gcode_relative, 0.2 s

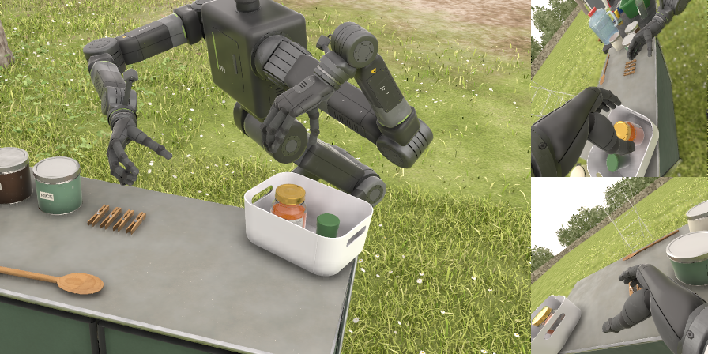R 451 304 95, -42 84 -34, 89 45 1, 88, tips 15 -5 125, 21 98 125, 4 98 125, -13 99 121, -27 99 105. L 226 493 190, 0 1 -100, -98 22 0, 77, tips 15 -1 124, 21 -92 126, 4 -93 125, -13 -92 122, -28 -94 107. Camera 863 1426 732, -46 -74 -49, -86 50 6

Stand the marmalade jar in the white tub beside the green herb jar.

T1 G91 G1 X0.0 Y0.0 Z0.0 A0.0 B0.0 C0.0 S88.3
T2 G91 G1 X-7.3 Y-11.2 Z6.6 A0.0 B0.0 C0.0 S76.3
